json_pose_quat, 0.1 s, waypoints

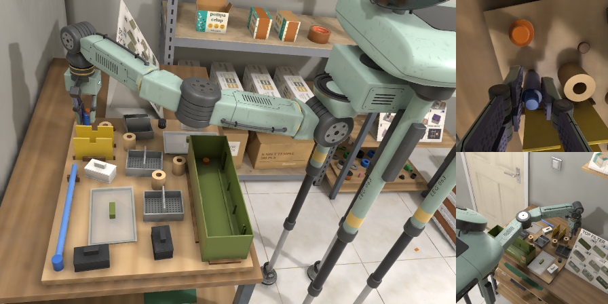R 863 -211 87, 0 0 -100, -98 19 0, 20. Base. Camera 730 754 779, -24 -74 -63, -97 18 16
{"arm": {"position": [0.863, -0.211, 0.087], "rotation": [0.000, -0.638, 0.770, -0.002], "gripper": 0.020}, "base": [0.000, 0.000, 0.000]}

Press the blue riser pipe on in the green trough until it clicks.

{"arm": {"position": [0.839, -0.176, 0.157], "rotation": [0.001, -0.642, 0.767, 0.001], "gripper": 0.000}}
